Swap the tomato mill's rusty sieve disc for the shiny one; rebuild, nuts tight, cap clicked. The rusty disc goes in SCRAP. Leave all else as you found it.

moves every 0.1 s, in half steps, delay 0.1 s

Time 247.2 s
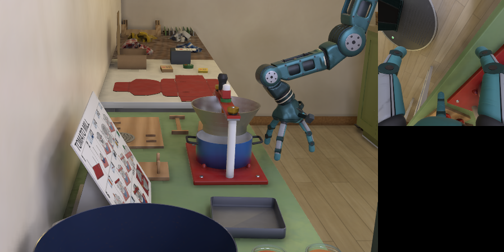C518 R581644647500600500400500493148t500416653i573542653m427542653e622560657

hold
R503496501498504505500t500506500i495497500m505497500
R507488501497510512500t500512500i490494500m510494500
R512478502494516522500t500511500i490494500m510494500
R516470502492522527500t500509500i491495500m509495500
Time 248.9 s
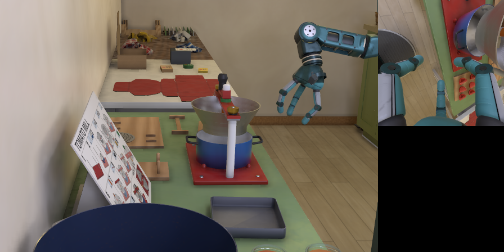C518 R583613646460591492428474565065t500452653i532519653m468519653e659560659

R473448492483534496500t500512500i495497500m505497500
R468446492485534496500t500513499i495497499m506497499
R466448491486534493500t500513499i496498499
R464450492487536490500t500502499i495497498m505497498
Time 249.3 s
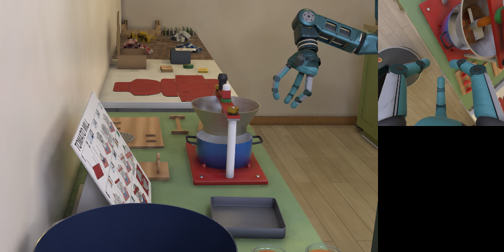C518 R577602645461592492447484583042t500467653i524514653m476514653e655561659

R461452491488536488500t500503498i491495497m509495497
R457452490488536488500t500504500i499500500m501500500
R452452490490534487500t500504500i499500500m501500500
R450454489489534485500t500505499i497498499m503498499
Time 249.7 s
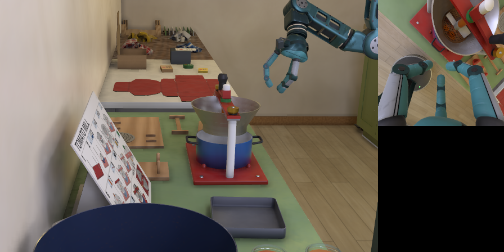C518 R569592643467594494469495595030t500473651i519511651m482511651e645562660

R447458488491534484500t500501501i502501501m497501501
R444460487493536483500t500501500i499500500m501500500
R444462485495534483500t500503499i496498499m503498499
R440464487495534483500t500500501i503502501m497501501
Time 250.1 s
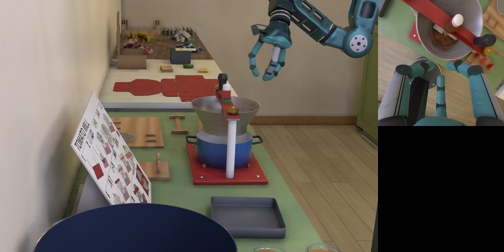C518 R558584640476597495493503600029t500475652i519511651m481511651e630561660

R438468488497534482500t500499501
R435472486499534483500i505503502
R432478484499534483500i502501501
R429484483501534482500
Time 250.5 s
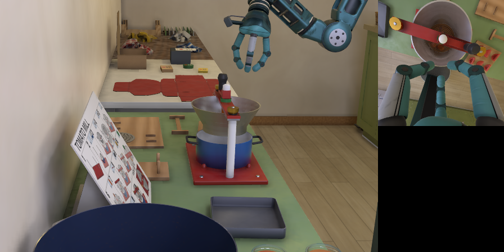C518 R545577638488599498518504598032t500475652i521512652m479512652e613557659

R430494484502532484500
R435506485501526487500
R453510487501516491500
hold
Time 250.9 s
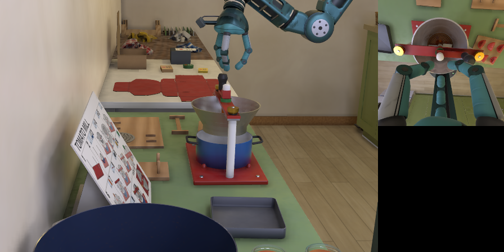C518 R531577635500600499538500592033t500475652i521512653m479512652e598550656

R497500499501502502500
R503500501
hold
R502516499
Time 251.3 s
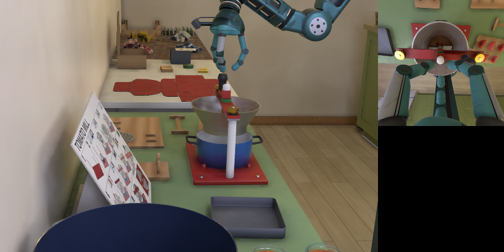C518 R530577634500600500540500592033t500475652i521512653m479512652e596549656

R506540499
R508554499
R506554499
R502544499
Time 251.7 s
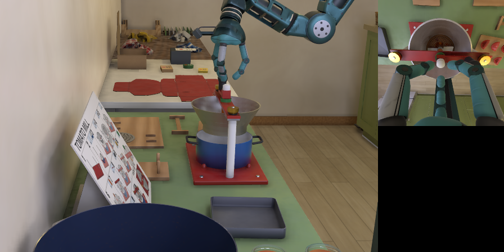C518 R531585634500600500540500592033t500475652i521512653m479512652e599551656

R502532499
R500518500
hold
hold
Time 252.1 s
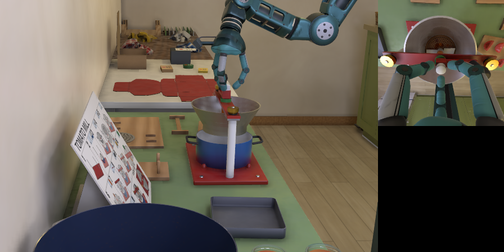C518 R531591634500600500540500592033t500475652i521512653m479512652e601552656

Ri499500500
Rt500505500i495497500m504498500
hold
R500500500t500505500i495497500m504498500
Rt500505500i495497500m504498500
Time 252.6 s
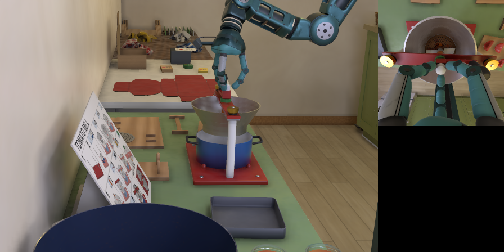C518 R531591634500600500540500592025t500479652i518510653m481511652e601552656

Rt500505500i495497500m504498500
Rt500505500i495497500m504498500
Rt500499500i500500499m502499500
Rt500518490i478487485m521488487
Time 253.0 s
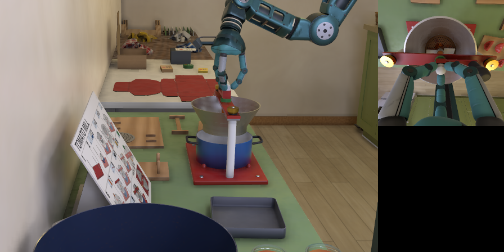C518 R531591634500600500540500592019t500482653i515509654m484509653e601552656

Rt500532478i462478466m537479468
Rt500540468i455474450m544475452
Rt500535475i460477461m539478463
Rt500529481i465479470m533481472
Rt500529482i465480471m533481473
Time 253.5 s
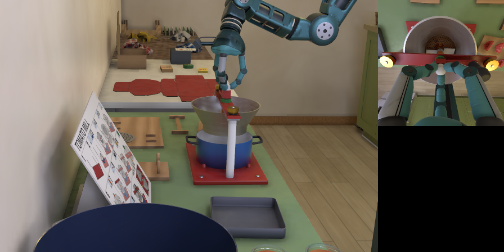C518 R531591634500600500540500592015t500484651i513508652m486508651e601552656

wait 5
R500496500
hold
hold
hold
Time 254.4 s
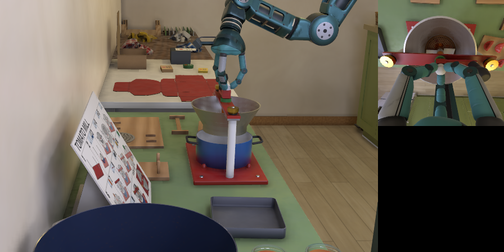C518 R531591634500600500540500592015t500484652i513508652m486508651e601552656

R500490500
R502482499
R500478500
R502480499i466479471
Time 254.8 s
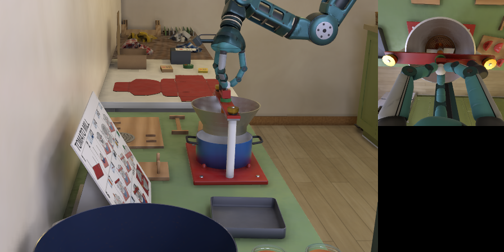C518 R531589634500600500540500592015t500484652i513508652m486508651e601552656

R500482500i466479471
R500484500i466479471
R500490500i466479471
hold
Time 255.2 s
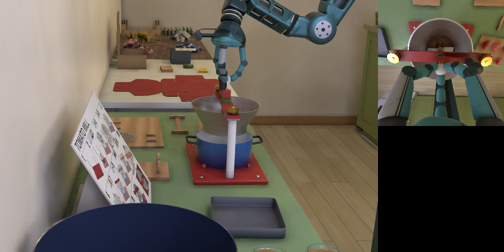C518 R531585634500600500540500592015t500484652i513508652m486508651e600551656

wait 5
Ri466479471
Ri466479471
Ri466479471
Ri466479471
R501500497i466479471
R511498476500498500500i466479471
R524498450i466479471m533480473
R536506426500494500500i466479471
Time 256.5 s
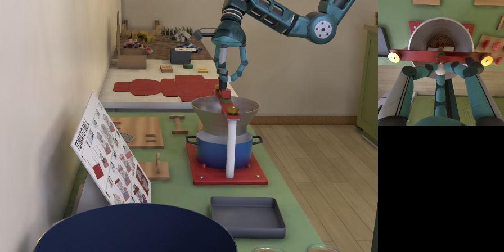C518 R532585632500600500539500592015t500484652i513508652m486508651e600551655

R543516414500490500500i466479471
R548528410500486500500i466478471m533480472
R550538413500486500500i466478471m533480472
R548546418498488501500i466478471m533480472
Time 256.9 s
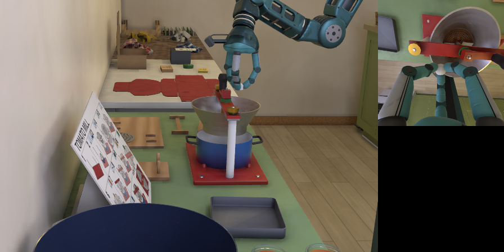C518 R540588616500600500533500594015t500484652i513508652m486508651e605553649

R547554423498488501500i466478471m533480473
R545562428500488500500i466478471m533480473
R546570435500490500500t500533477i463476465m536478467
R542578441498490501500t500536474i460475459m539476461
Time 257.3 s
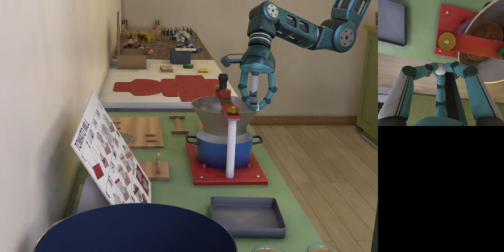C518 R550599599500600501525499597015t500484652i513508652m486508651e612555645

R537586449498492501500t500539470i457473453m542475455
R530590459498494501500i457473453m542475455
R527596467498496501500i457473454m542475456
R521600473i457473454m542475456
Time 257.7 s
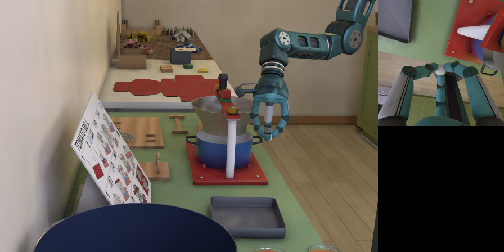C518 R558617588500600501519499598014t500484652i513507652m487508651e616556642

R515600480i457473454m542475456
R509596485i457473454m542475456
R503588492i457473454m542475456
R501570497i457473454m542475456
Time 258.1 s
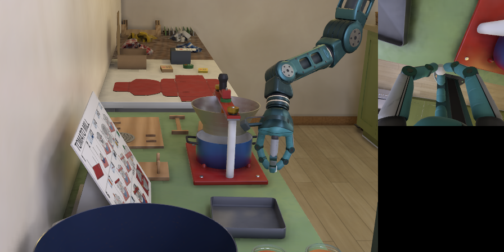C518 R561637584500600500518500598014t500484652i513507652m487508651e613554638

R503548501i457473454m542475456
R503530501i457473454m542475456
R501520502t500537472i459474457m540476459
Rt500533478i463476466m536478468
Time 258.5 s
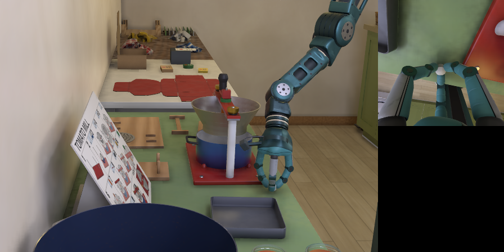C518 R561649583499600500518500598014t500484652i513507652m487508651e605549632

Rt500529481i467478471m532480473
Ri467478471m532480473
Ri467478471m532480473
Rt500523487i474482480m526484481
Rt500508496i490493495m510494495
Rt500499500i500500501m500500501
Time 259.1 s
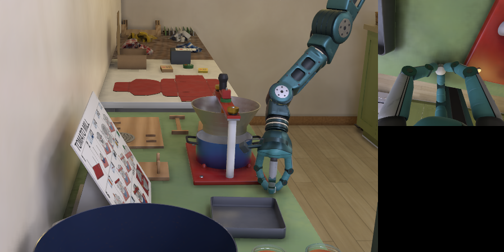C518 R561650583499600500518500598015t500484652i513508652m486508651e603547630

Rt500499500i501500500m499501500
Rt500499499i501501499m499501499
Rt500499499i501501499m499501499
Rt500495500i506503500m495503500
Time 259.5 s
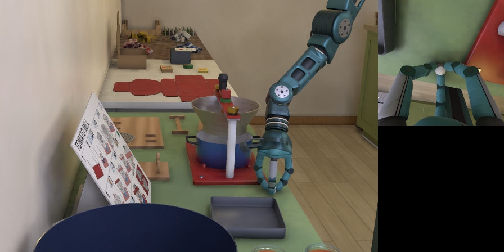C518 R561650583499600500518500598020t500481652i515509653m484509652e603547630

Rt500487501i512507500m489507501
hold
Rt500493500
Ri503502500
